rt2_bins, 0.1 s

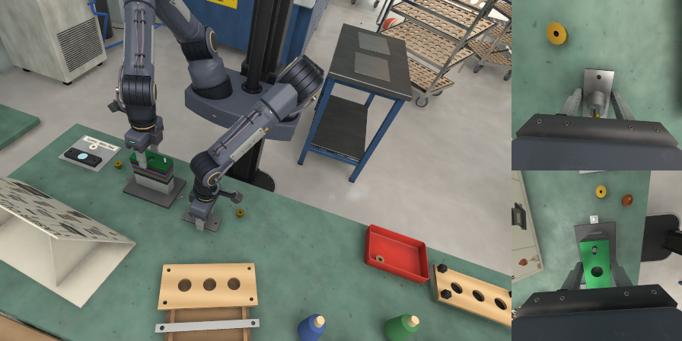R 524 -140 937, 0 0 -100, -100 0 0, 51. L 575 66 814, 0 0 -100, 100 -1 0, 57. Base. Camera 1032 253 1576, -68 -10 -73, -30 94 16

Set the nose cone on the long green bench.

0 128 128 128 128 128 128 237 128 128 128 128 128 128 112 128 128 128
